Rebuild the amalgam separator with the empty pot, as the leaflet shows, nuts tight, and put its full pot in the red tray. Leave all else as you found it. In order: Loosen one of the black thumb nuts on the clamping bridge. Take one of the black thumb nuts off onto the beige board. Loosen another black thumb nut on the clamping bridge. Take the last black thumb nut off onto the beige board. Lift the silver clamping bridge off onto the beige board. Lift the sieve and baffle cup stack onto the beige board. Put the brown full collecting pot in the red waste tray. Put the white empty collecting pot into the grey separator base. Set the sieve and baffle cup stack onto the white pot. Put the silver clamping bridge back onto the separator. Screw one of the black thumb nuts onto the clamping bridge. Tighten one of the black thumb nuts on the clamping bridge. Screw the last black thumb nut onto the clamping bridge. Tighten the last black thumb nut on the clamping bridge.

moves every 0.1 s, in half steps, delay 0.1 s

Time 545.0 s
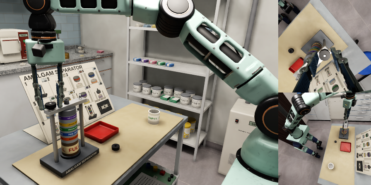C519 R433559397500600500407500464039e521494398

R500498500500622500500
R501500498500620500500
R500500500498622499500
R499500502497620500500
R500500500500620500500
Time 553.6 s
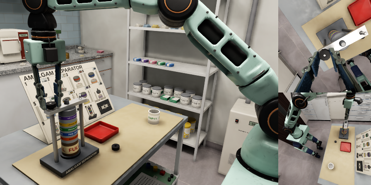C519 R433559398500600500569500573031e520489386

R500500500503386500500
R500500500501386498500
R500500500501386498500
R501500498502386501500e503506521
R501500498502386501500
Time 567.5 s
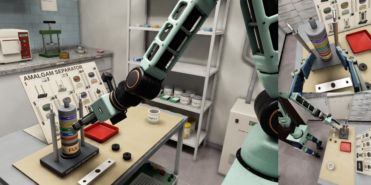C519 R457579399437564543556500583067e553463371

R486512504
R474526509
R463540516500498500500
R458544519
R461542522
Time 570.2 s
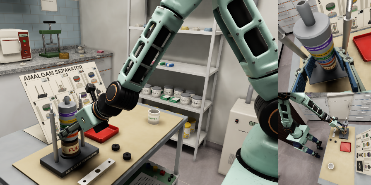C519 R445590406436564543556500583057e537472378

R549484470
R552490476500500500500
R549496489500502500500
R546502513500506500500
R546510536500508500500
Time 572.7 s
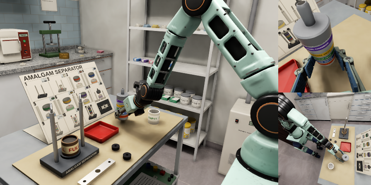C519 R484608481460565565585500553057e543484410

R502516501
hold
hold
hold
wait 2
R500502500
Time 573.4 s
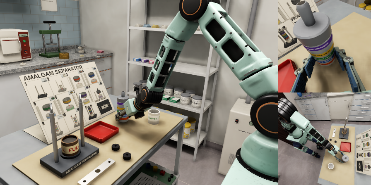C519 R484611482460565565585500553057e542487413

R500504500
R501506498
R501504498
R500504500
hold
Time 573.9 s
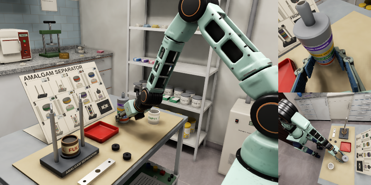C519 R485613482460565565585500553057e541488414

R500502500
R501504498
hold
R500500500500500500500
hold
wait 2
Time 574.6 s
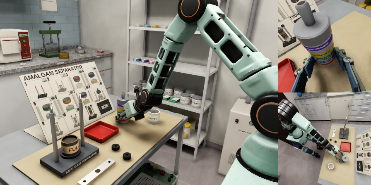C519 R484613482459564565585500553057e541488414

hold
hold
R500500500500500500514
hold
hold
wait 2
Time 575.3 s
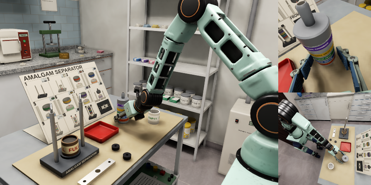C519 R484613482459564565585500553071e541488414

hold
R509488487
R516474472
R516464453500498500500
R506462440500494500497
R486468420500490500500
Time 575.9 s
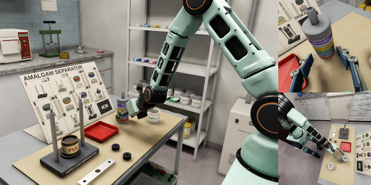C519 R487608474459564565584500554071e543483410

R467472403500486500500
R456476394498484499500
R453474389498484499500
R454474387500482500500
R454476387500482500500
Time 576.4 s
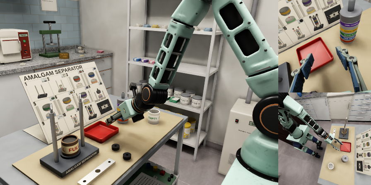C519 R477600447450564558576500565068e544474396

R455476389500482500500
R455474389500482500500
R455474389500482500500
R454474390500482500500e507486458
R457476396500484500500e507488464
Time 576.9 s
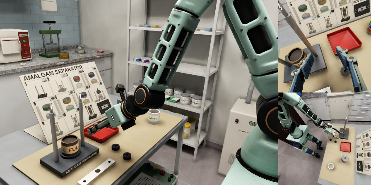C519 R465593417441564549564500577068e544469381

R463478408500486500500
R472484431500488500500
R481490455497492500500
R490496478497496500500
R496498492
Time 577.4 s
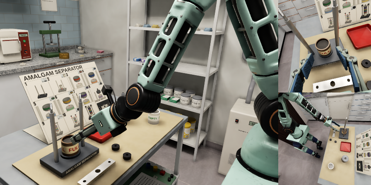C519 R457588398437564543556500583068e545467373

hold
hold
R489512509
R477524517
R465536526
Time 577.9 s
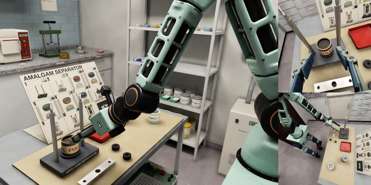C519 R456590398436564542556500583068e544468374

R461540527
R462538526
R465534523
R470528517
R477522515
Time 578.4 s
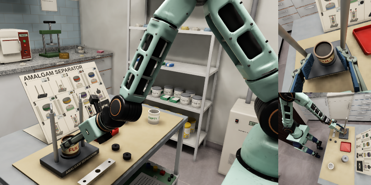C519 R446600405437565542556500583068e532476380

R488512508
R497504503
hold
R500498500500498500483
R500500500
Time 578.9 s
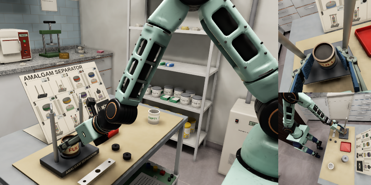C519 R443602407436565542556500583068e529479381

hold
hold
hold
hold
R500500500500500500490
hold
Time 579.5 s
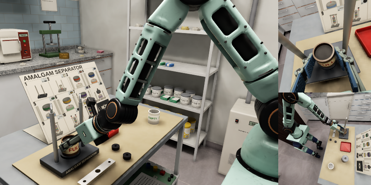C519 R443602407436565542555500583057e529479382

hold
hold
hold
R500490500
R501478498
R509472492
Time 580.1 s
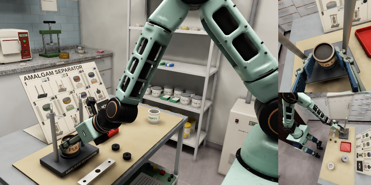C519 R443601407436565542555500584057e529479381

R523476485
R539480476
R551482470502502501500
R555486476
R551488493
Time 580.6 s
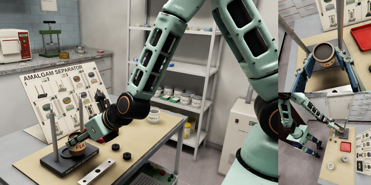C519 R453595401436564542555500583057e536473377

R546486526500504500500
R544482553500508500500
R540486576500510500500
R531494590500510500500
R517502601500510500500
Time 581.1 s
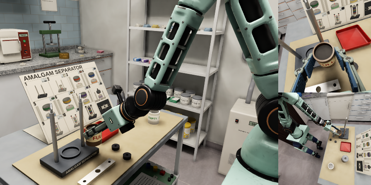C519 R465592413439564546560500580057e545468378

R504510606501510498500e497514550
R497516605501512498500
R493518601502510501500
R489518593502508501500
R491516579500508500500
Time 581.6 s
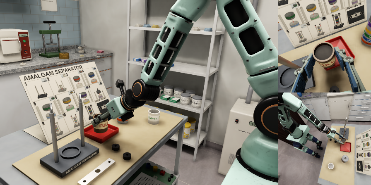C519 R465596441443564551567500574057e544472391

R492512556500506500500
R495508537502504501500
R496502517
hold
hold
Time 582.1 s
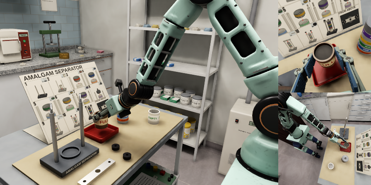C519 R463598452445564554570500571057e541477397

hold
R500516500
R500532500
R500540500
R501536498
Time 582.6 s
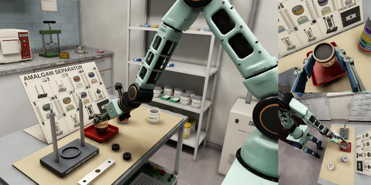C519 R463603452445564554570500572057e539479399

R501526498
R500516500498500499516
hold
hold
R500502500500500500500
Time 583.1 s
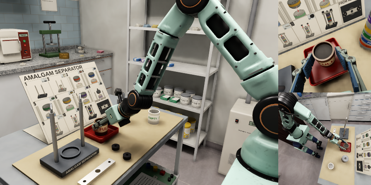C519 R463608452445565553570500571070e536483402

hold
hold
R515486489
R529470478500500500507
R545464481500504500500
